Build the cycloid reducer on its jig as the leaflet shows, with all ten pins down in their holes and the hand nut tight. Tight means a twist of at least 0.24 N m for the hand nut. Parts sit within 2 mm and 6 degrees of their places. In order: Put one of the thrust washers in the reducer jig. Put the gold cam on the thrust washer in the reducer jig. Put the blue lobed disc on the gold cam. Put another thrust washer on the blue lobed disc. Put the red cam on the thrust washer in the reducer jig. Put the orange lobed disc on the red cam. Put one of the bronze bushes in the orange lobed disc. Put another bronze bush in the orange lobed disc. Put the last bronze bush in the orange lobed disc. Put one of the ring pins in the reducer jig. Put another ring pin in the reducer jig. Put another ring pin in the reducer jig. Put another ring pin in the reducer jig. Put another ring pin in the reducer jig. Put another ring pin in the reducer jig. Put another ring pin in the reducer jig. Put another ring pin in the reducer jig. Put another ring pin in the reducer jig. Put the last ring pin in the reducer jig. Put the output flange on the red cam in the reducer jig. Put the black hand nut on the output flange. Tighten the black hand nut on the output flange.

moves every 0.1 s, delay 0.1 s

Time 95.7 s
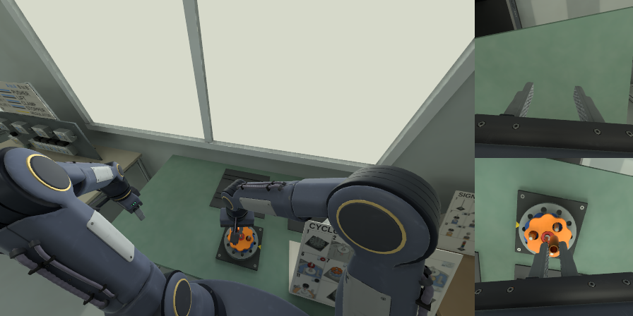C541 R498654322500600500400500498015e543544281 L398649338500600500413500549059e427541284

R499516498
R501507498
R501502498
hold
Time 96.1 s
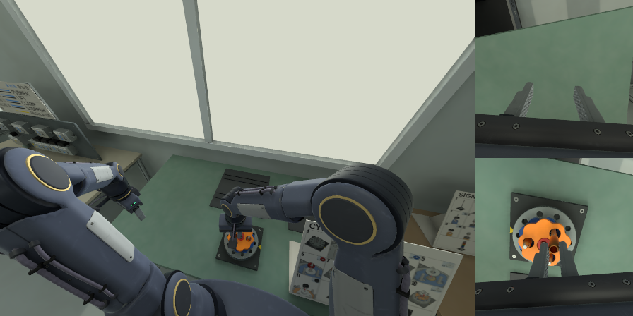C541 R497660322499600500400499499015e539547284 L398649338500600500413500549059e427541284

hold
R500504500
R500508500
R501512500
R501513499
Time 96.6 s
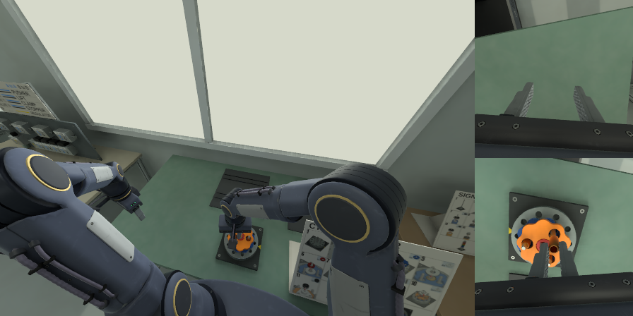C541 R497663322500600500400500499015e538548285 L398649338500600500413500549059e427541284

R500513499501500500500
R500512499
R500511499
R501511499
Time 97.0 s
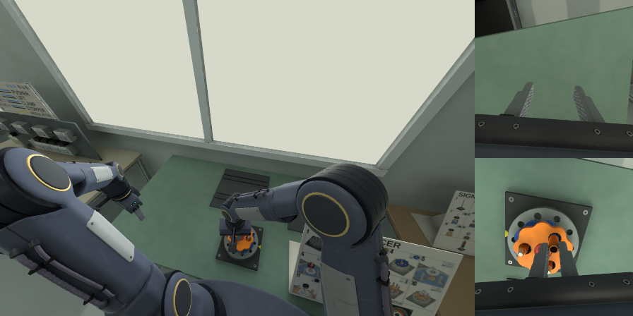C541 R497668322500600501400500499015e536550287 L398649338500600500413500549059e427541284

R501512499
R501512499
R500509499
R500506499
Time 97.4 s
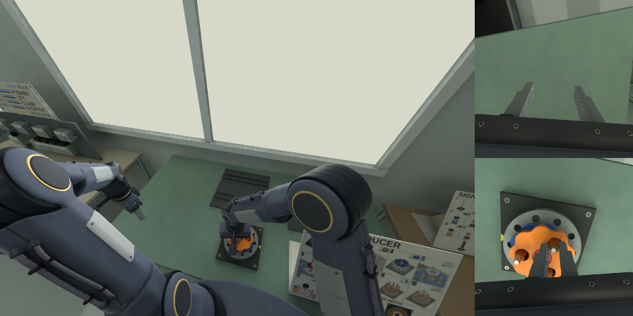C541 R497673322500600501400500499015e533552290 L398649338500600500413500549059e427541284

R500503499
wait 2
R501500500500500500510
R501500500500500500509
hold
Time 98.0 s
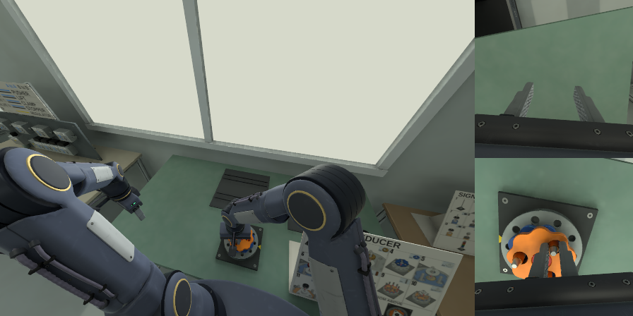C541 R497675322500600501400500499015e532553291 L398649338500600500413500549059e427541284

hold
hold
hold
R500496498
R500489498
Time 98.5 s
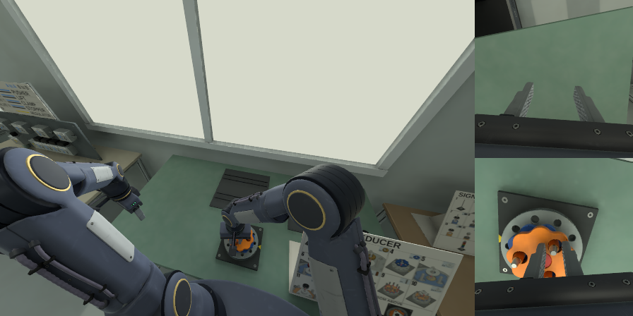C541 R497675322500600501400500499024e532553291 L398649338500600500413500549059e427541284

R501479499
R501472499
R502470500
R505473504
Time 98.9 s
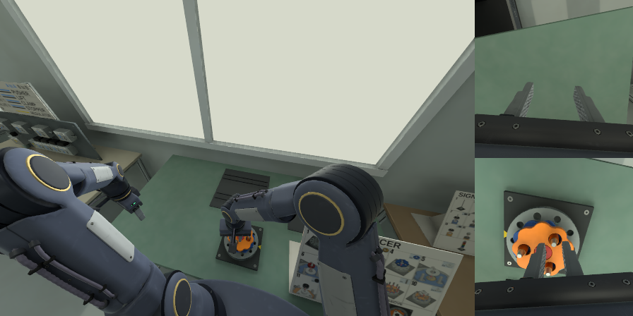C541 R497667322500600501400500499024e536550287 L398649338500600500413500549059e427541284

R511481509501501500504
R518492515501502500500
R524498521501503500500
R530500528502504500500
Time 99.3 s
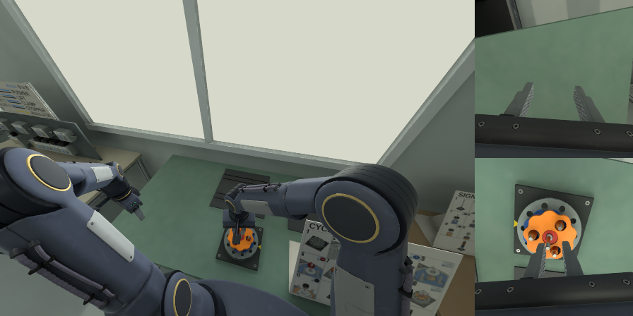C541 R502659326500600502400500501027e542547284 L398649338500600500413500549059e427541284

R535501533503505500500e519505512
R538501534503505500500
R540501535503505500500
R540502533503505500500
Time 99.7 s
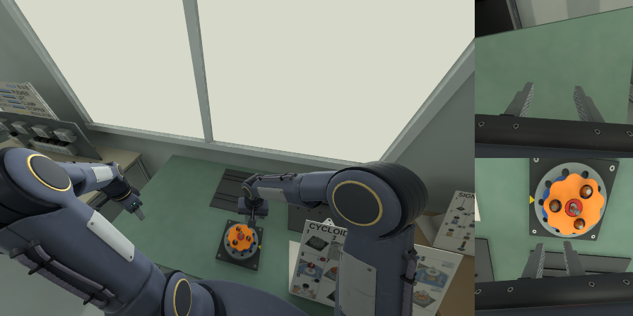C541 R516660340500600505400500507028e549549289 L397649338500600500413500549059e427541284

R541502532504505499500
R543501531504505499500
R544501528503505500500
R546501525503505500500
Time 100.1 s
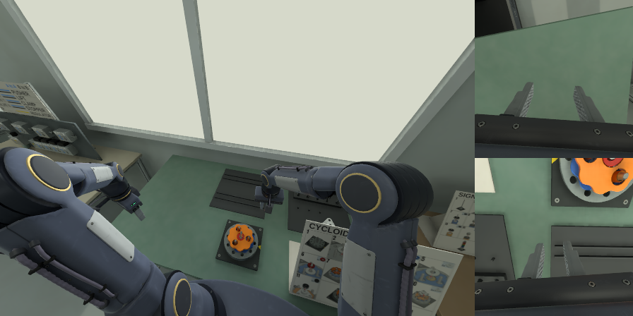C541 R533660355501600510401500515028e556552293 L397649338500600500413500549059e427541284

R548501523503505499500
R548501521503505499500
R548501519503505499500
R551501517504506499500
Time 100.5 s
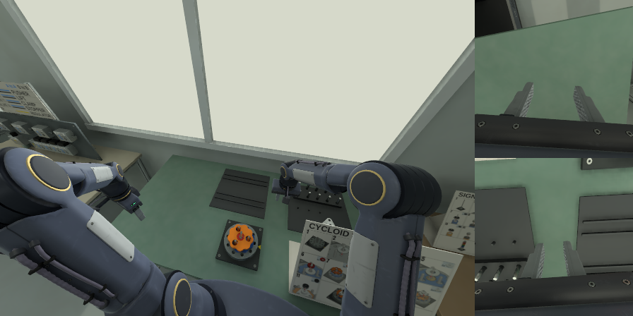C541 R553661365503599513402500522028e565556297 L397649338500600500413500549059e427541284

R552501515504506499500
R551501513503505499500
R552501514503505499500
R552502514503505499500
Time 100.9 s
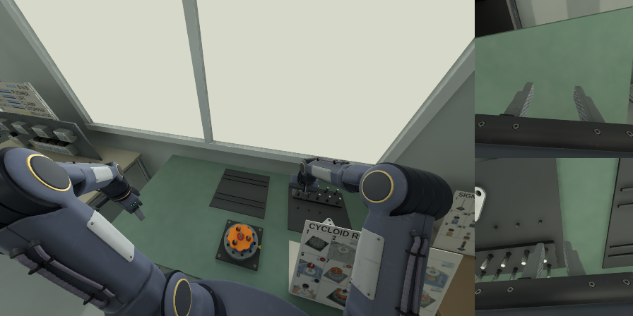C541 R578662374506598518405500531028e576561299 L397649338500600500413500549059e427541284

R551502513503505499500
R551501513503505499500
R551501514503505499500
R551501514503505499500
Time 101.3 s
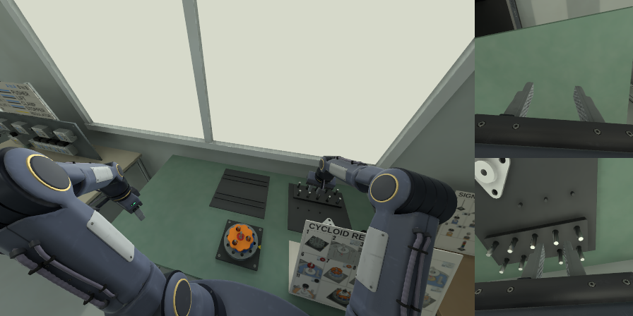C541 R597663379508598521407500537028e582565300 L397649338500600500413500549059e427541284

R551501514503505498500
R550501513503505498500
R546501512503504499500
R541501511503504499500
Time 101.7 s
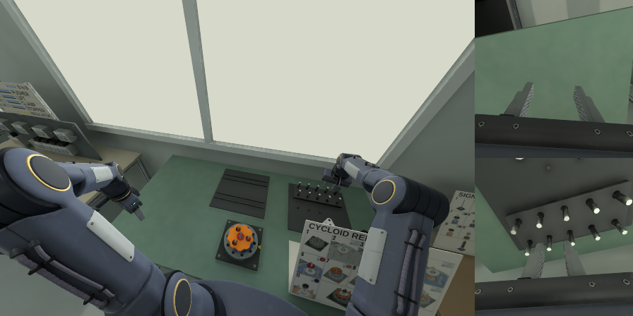C541 R619664386511597523410500544028e590575304 L397649338500600500413500549059e427541284

R533504508502503499500
R526509506501503499500
R517513504501502499500
R508514502
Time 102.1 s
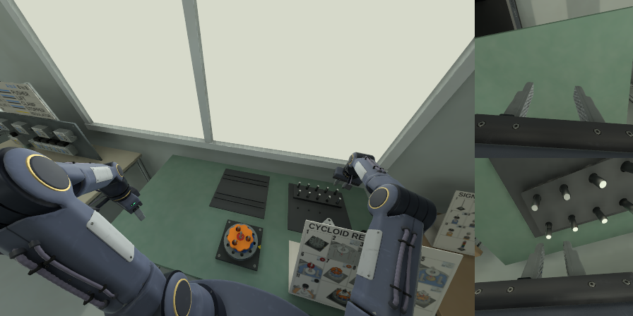C541 R635666390514596525413500548028e596586307 L397649338500600500413500549059e426541284

R503510500
R500504499
hold
hold
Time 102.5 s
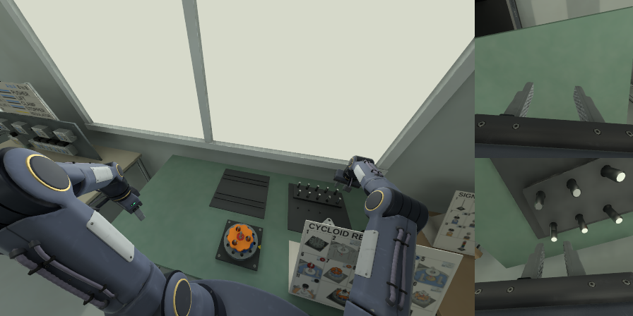C541 R637671391514596526413500549028e597590308 L397649338500600500413500549059e426541283

hold
hold
hold
R499499499
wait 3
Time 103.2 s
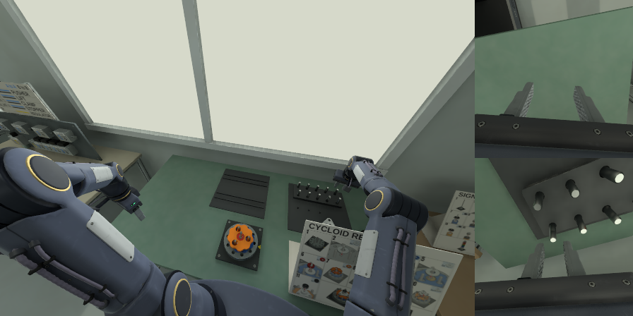C541 R636671391514596526413500549028e596590308 L397649338500600500413500549059e426541283

R500503498
R501508498
R501511499
R500511499
R499510499
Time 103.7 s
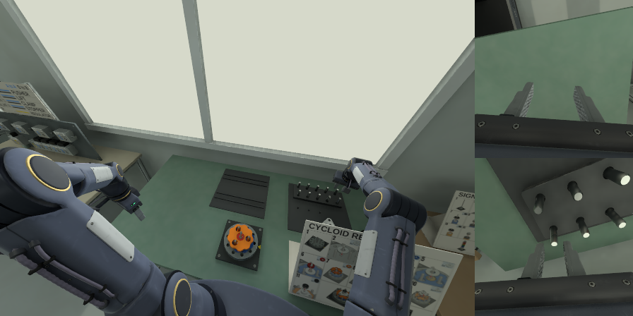C541 R637674391514596526413500549028e597592308 L397649338500600500413500549059e426541284

R500508499
R500505499
hold
hold
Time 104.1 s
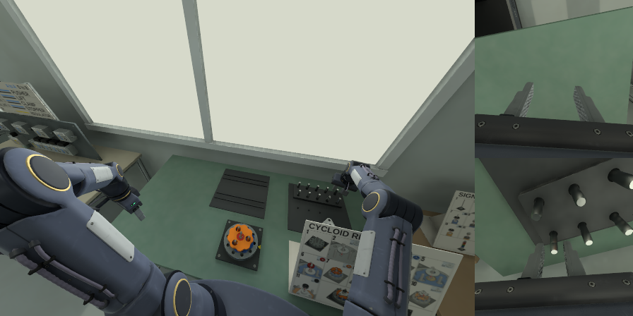C541 R637678391514596526413500549028e597594309 L397649338500600500413500549059e426541283

R500498499501500500472
hold
R500499499500500500500
hold
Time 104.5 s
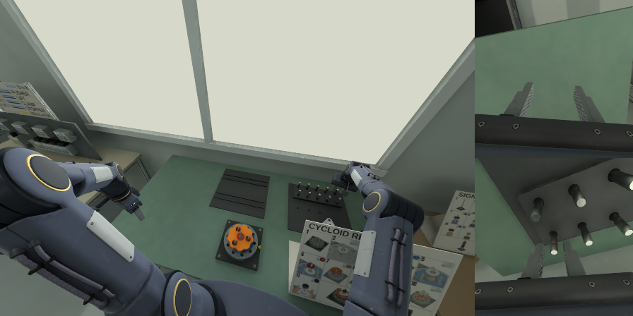C541 R637677391514595526413500549028e597593309 L397649338500600500413500549059e426541283

hold
hold
hold
hold
R500492499
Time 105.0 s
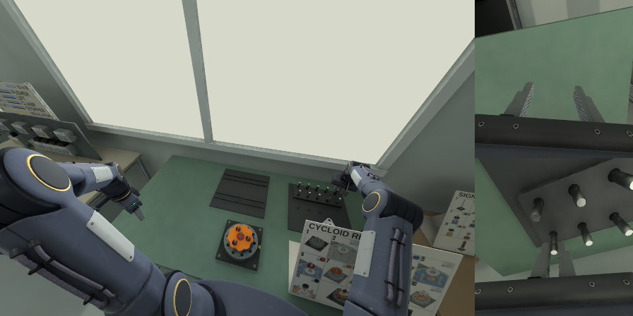C541 R636678391514595526413500549011e597593309 L397649338500600500413500549059e426541283

R500483498
R498471498
R494463497
R485460493
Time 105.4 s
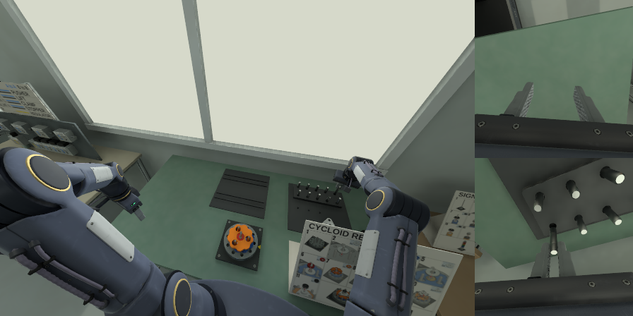C541 R635667390514595526413500549011e596587307 L397649338500600500413500549059e426541283

R475461488
R464472484
R457486482
R452496481
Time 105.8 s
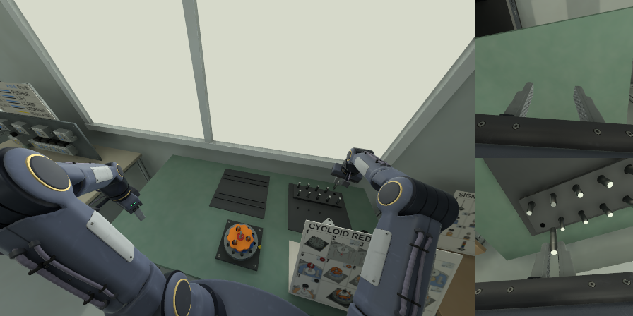C541 R624655385515595526413500549011e591573302 L397649338500600500413500549059e427541284

R450500479
R450502479
R450502479
R449502479
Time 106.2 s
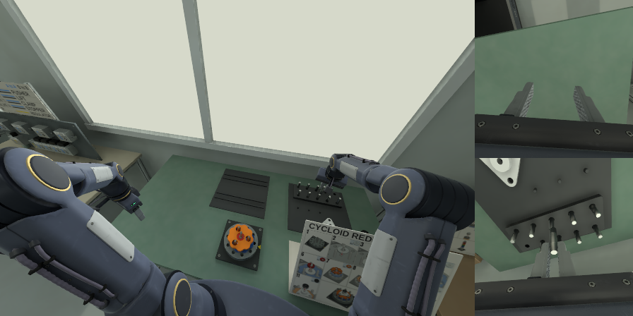C541 R602656377514595526413500549011e582561296 L397649338500600500413500549059e427541284

R450502479
R449503478
R450503479
R451502479
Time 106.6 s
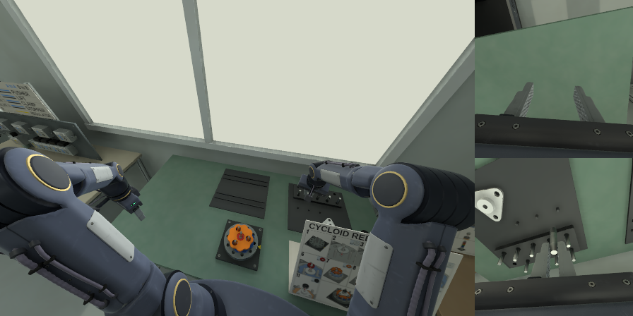C541 R580657368515595526413500549011e570553292 L397649338500600500413500549059e427541284

R450502479
R450502479
R450502479
R450502479
